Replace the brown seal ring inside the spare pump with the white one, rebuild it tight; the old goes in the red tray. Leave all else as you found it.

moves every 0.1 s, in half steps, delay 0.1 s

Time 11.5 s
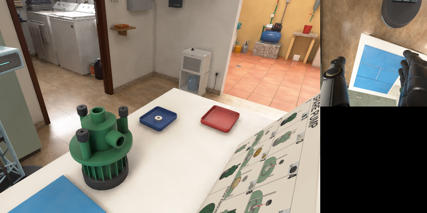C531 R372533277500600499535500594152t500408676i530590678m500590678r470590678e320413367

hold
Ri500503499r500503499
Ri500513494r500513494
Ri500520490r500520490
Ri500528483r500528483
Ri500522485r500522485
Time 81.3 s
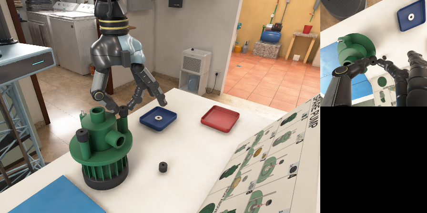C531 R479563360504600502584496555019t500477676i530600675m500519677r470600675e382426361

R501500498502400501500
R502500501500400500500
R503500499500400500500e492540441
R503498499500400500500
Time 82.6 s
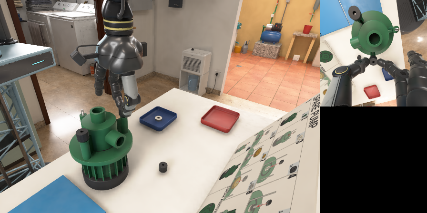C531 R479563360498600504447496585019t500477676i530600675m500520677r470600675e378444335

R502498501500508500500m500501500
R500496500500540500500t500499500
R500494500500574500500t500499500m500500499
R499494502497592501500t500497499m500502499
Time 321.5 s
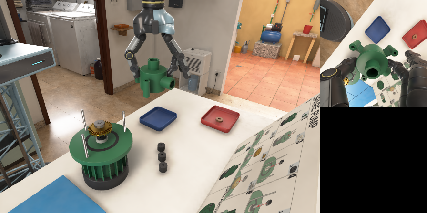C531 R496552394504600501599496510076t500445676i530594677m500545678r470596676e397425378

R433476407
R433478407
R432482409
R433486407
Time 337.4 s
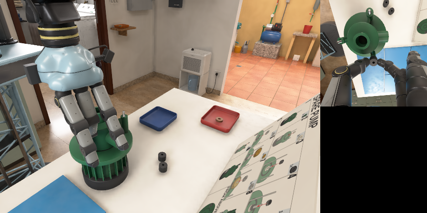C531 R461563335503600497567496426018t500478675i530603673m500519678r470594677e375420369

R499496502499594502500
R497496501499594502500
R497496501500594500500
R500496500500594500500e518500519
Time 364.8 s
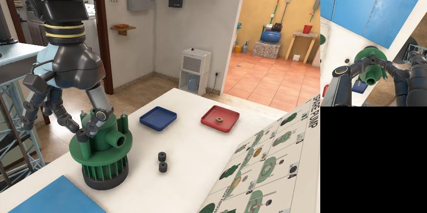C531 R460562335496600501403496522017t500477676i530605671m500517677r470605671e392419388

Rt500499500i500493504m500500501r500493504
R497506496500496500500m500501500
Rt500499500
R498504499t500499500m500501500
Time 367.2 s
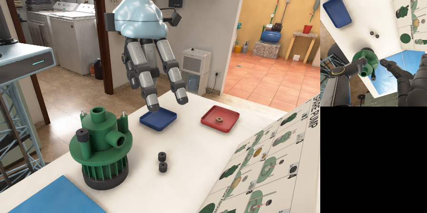C531 R492547355503600496556495417036t500469676i530624657m500528678r470624657e392422380

R545576527500404500500
R541600526503412499500
R536618523503424499500
R527628517501442498500
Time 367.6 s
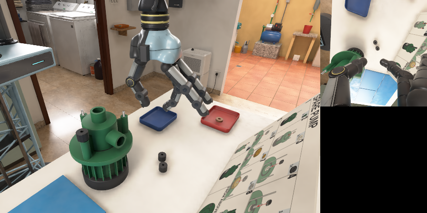C531 R501563361504600499596496472036t500469676i530624657m500528678r470624657e401432369

R518626513499460497500
R507610508499476497500e547558469
R503590504501488498500
R502564501501496498500
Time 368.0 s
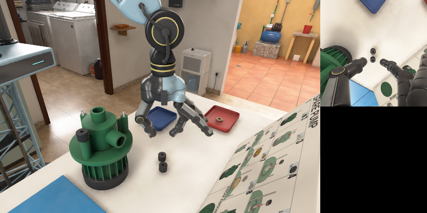C531 R506588364504600500600496505036t500470676i530624657m500528678r470624657e413446360

R499542502
R499520502
hold
hold
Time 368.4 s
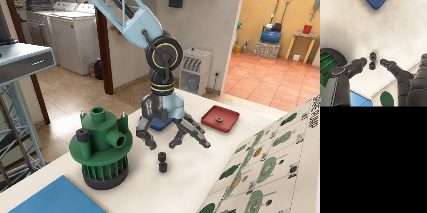C531 R506598364505600501600495507036t500470676i530624657m500528678r470624657e417451358

hold
R501510498
R502522496
R502534496
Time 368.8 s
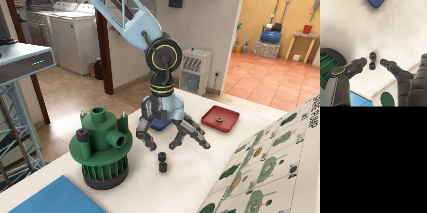C531 R506599364505600501600495506036t500470676i530624657m500528678r470624657e418451358

R501538498
R500532500
R500522500
R499510502
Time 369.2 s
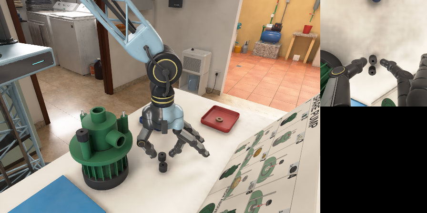C531 R506606363505600501600495506036t500470676i530624657m500528678r470624657e421455357

hold
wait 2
Rt500502500m500499500
Rt500505500m500495500
hold
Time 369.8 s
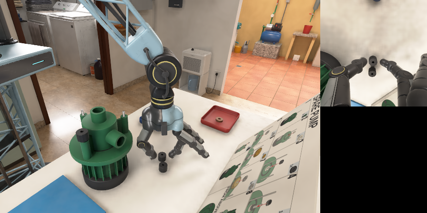C531 R506607364505600501600495506035t500470676i530624657m500528678r470624657e421456358

Rt500505500m500495500
Rt500505500m500495500
Rt500505500m500495500
Rt500505500m500495500
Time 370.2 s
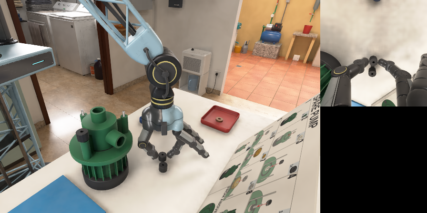C531 R506607364505600501600495506024t500475676i530624657m500523678r470624657e421456358

Rt500503499i500499501m500495498r500499501
Rt500508497i500494505m500487495r500496504
Rt500513495i500493506m500479491r500493506
Rt500513494i500492506m500479491r500492506
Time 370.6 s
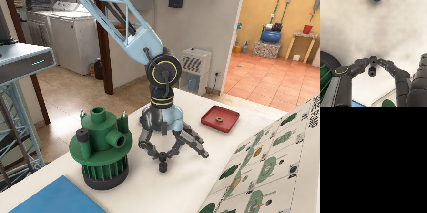C531 R506607364505600501600495506021t500477676i530623658m500521678r470623658e421456358

R500492500t500514495i500492506m500478492r500492506
R500484500i500492506m500479492r500492506
R500474500i500492505r500492505
R500464500500498500500i500492505r500492505
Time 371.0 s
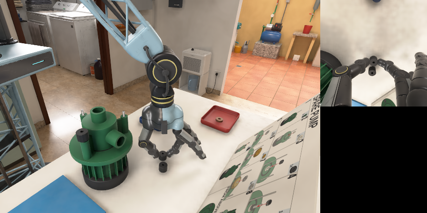C531 R506606363505600501600495506019t500478675i530613666m500520678r470614665e421455358

R500442500500496500500i500492505r500492505
R496418498500494500500i500492505r500492505e461460504
R492400498500484500500i500492505r500492505e449454501
R488390497499474502500i500494503r500492504e442452497
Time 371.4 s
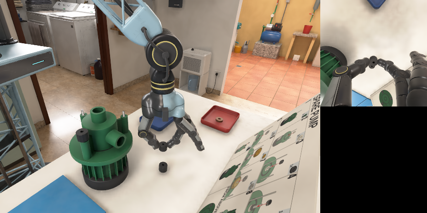C531 R506594364505600501599495509019t500478675i530604672m500520678r470604672e415449359

R482386496499458502500e434454491
R476388495502442501500
R468402494502428501500i500498501r500497501
R463418494502420501500
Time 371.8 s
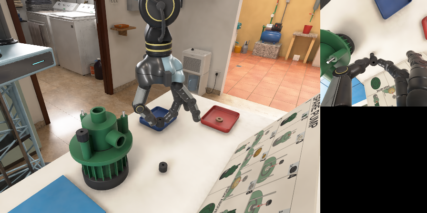C531 R502571363505600501593495537019t500478675i530597675m500520678r470597675e402439358

R462436496501414503500
R460452495501412503500
R461466493501410503500e454508457
R460476492502408501500
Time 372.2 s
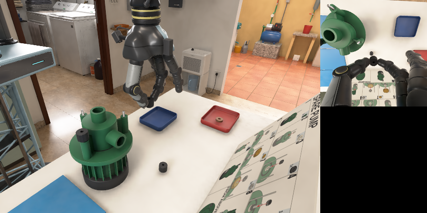C531 R494557362503600504555495583019t500478675i530596676m500520678r470594676e389435353

R458486491502406501500
R457496493502402501500
R458506496499404502500e468530450
R460518495499408502500
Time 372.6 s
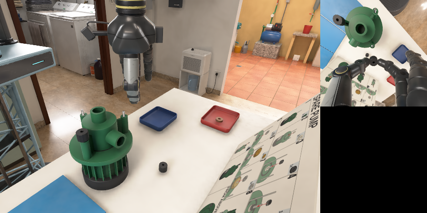C531 R486553361500600505489495599019t500478675i530596676m500520678r470594676e380438343

R469524495502426501500
R481522498502458501500
R491516500500484500500
hold
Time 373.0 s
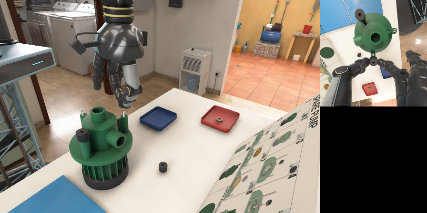C531 R479557360497600504441495581019t500478675i530596676m500520678r470594676e376444335

hold
hold
R503504499
R503506499
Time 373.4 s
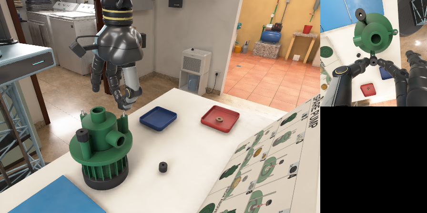C531 R479558360498600504440495580019t500478675i530596676m500520678r470594676e376444335

R503510499
R500510500
R500510500
R500508500
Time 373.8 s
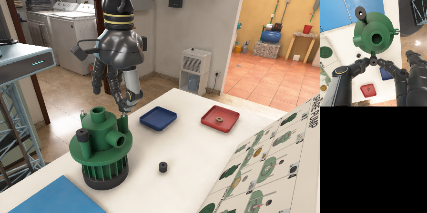C531 R479560360497600504440495580019t500478675i530596676m500520678r470594676e377445334

R500506500
hold
hold
hold
R500504500
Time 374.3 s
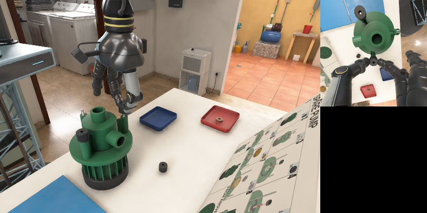C531 R479561360497600504440495580019t500478675i530596676m500520678r470594676e377445334

R500508500t500512496i500499500m500481493
R500510500
R500510500500506500500i500499500m500482493
R500504500500538500500t500511496
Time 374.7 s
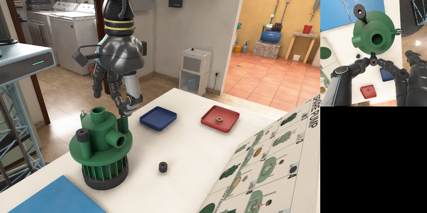C531 R479563360497600504440495580019t500478675i530595676m500520678r470594676e378446334

R500500500500576500500e503468532
R498498499500596500500
R498498499500598500500
R498498499497596501500
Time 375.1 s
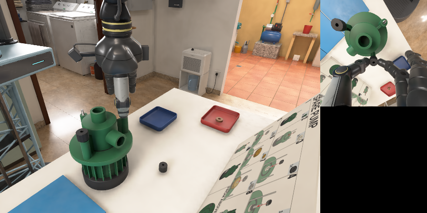C531 R479563360500600505490495599019t500478675i530594676m500520678r470594676e378441339

R498496499497598501500e506460554
R498496499500598500500
R496498498500598500500
R496498498500598500500
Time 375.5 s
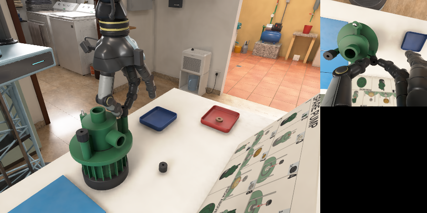C531 R479563360503600504557495582019t500479675i530594676m500520678r470594676e379432350

R497498501500596500500
R497498501500594500500
R497498501500594500500e512478550
R497498501499594502500
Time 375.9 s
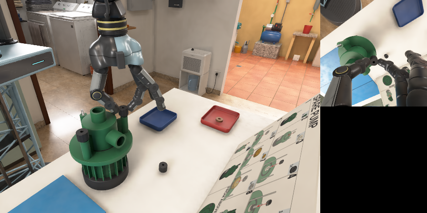C531 R479563360505600502596495526018t500479675i530594676m500521678r470594676e382426362

R499500502499594502500
R499500502498592499500
R499500502498592499500
R499500502500592500500e514492535
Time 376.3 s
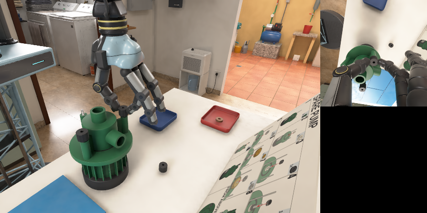C531 R479563360505600498591495459019t500479675i530594676m500521678r470594676e386422373

R499500502498590499500
R499500502496586498500
R499500502493582497500
R499500502490580498500
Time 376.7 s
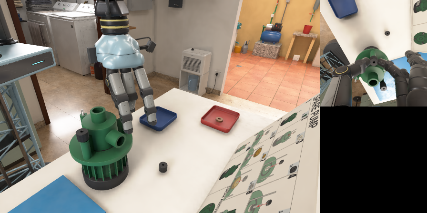C531 R479563360503600494548494413019t500479675i530594676m500520678r470594676e389420381

R499500502490580498500
R501500503492582498500e523502531
R502498501496588500500
R501500498497594501500
